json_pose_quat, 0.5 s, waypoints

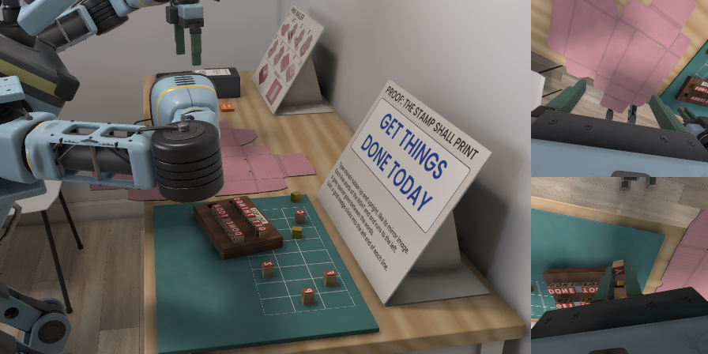R 393 -187 80, 1 0 -100, -16 99 0, 17. L 519 137 273, 0 0 -100, 0 -100 0, 110. Base. Camera 74 -1271 620, 38 83 -41, 91 -42 1
{"right": {"position": [0.393, -0.187, 0.080], "rotation": [0.007, -0.079, 0.997, 0.001], "gripper": 0.017}, "left": {"position": [0.519, 0.137, 0.273], "rotation": [0.000, 1.000, 0.000, 0.000], "gripper": 0.110}, "base": [0.000, 0.000, 0.000]}

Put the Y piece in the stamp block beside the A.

{"right": {"position": [0.435, -0.194, 0.085], "rotation": [0.003, -0.533, 0.846, 0.002], "gripper": 0.014}}
